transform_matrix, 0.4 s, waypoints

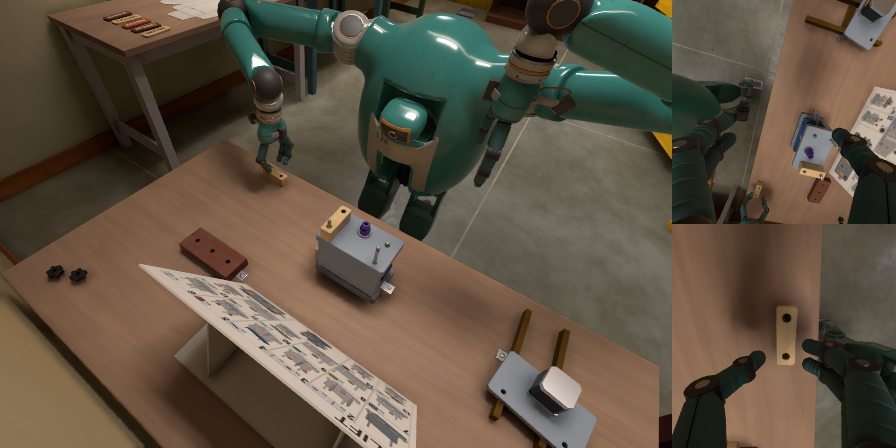R 325 -286 70, 0 0 -100, -100 2 0, 40, tips 0 -29 145, 12 28 147, -12 28 146. L 317 223 333, 0 0 -100, 98 21 0, 107, tips 0 63 145, 12 -62 146, -12 -62 146. Base. Camera 870 254 682, -57 -33 -75, -56 83 6
right matrix: -0.020 -1.000 0.000 0.325 -1.000 0.020 0.002 -0.286 -0.002 0.000 -1.000 0.070; gripper: 0.040; thumb: 0.000 -0.029 0.145; index: 0.012 0.028 0.147; middle: -0.012 0.028 0.146
left matrix: -0.213 0.977 0.002 0.317 0.977 0.213 -0.002 0.223 -0.002 0.002 -1.000 0.333; gripper: 0.107; thumb: 0.000 0.063 0.145; index: 0.012 -0.062 0.146; middle: -0.012 -0.062 0.146
base: 0.000 0.000 0.000

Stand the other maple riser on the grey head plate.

right matrix: -0.089 -0.996 0.000 0.319 -0.996 0.089 0.002 -0.299 -0.002 0.000 -1.000 0.062; index: 0.012 0.028 0.146
left matrix: -0.213 0.977 0.002 0.318 0.977 0.213 -0.001 0.224 -0.001 0.002 -1.000 0.333; thumb: 0.000 0.063 0.146
